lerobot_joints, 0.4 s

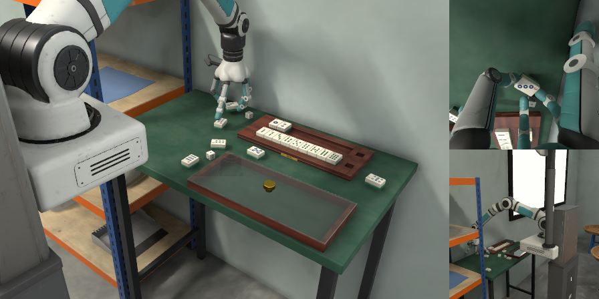R joints -16 61 70 0 49 66, 699 179 35, 0 0 -100, 63 -78 0, 40, tips 0 -27 146, 108 -35 134, 17 24 146, -16 23 146, -110 -36 132. Torso joints 697. Base. Camera -209 -632 612, 63 58 -52, 68 -73 1
{"j1.pos": -15.5, "j2.pos": 60.8, "j3.pos": 69.8, "j4.pos": 0.1, "j5.pos": 49.0, "j6.pos": 66.3, "grip.pos": 25, "thumb_x.pos": 0.0, "thumb_y.pos": -27.1, "thumb_z.pos": 146.3, "index_x.pos": 107.9, "index_y.pos": -34.8, "index_z.pos": 133.8, "middle_x.pos": 16.8, "middle_y.pos": 24.2, "middle_z.pos": 146.1, "ring_x.pos": -16.1, "ring_y.pos": 22.6, "ring_z.pos": 145.7, "little_x.pos": -110.0, "little_y.pos": -35.7, "little_z.pos": 131.9, "t1.pos": 696.7, "forward.pos": 0.0, "left.pos": 0.0, "turn_left.pos": 0.0}

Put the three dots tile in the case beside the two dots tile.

{"j1.pos": -9.0, "j2.pos": 53.7, "j3.pos": 77.2, "j4.pos": -0.1, "j5.pos": 46.2, "j6.pos": 46.7, "grip.pos": 24, "thumb_x.pos": 0.0, "thumb_y.pos": -26.3, "thumb_z.pos": 146.7, "index_x.pos": 109.5, "index_y.pos": -36.2, "index_z.pos": 132.1, "middle_x.pos": 16.8, "middle_y.pos": 22.2, "middle_z.pos": 146.2, "ring_x.pos": -15.8, "ring_y.pos": 22.4, "ring_z.pos": 145.4, "little_x.pos": -109.7, "little_y.pos": -35.5, "little_z.pos": 132.2, "t1.pos": 696.6, "forward.pos": 0.0, "left.pos": 0.0, "turn_left.pos": 0.0}
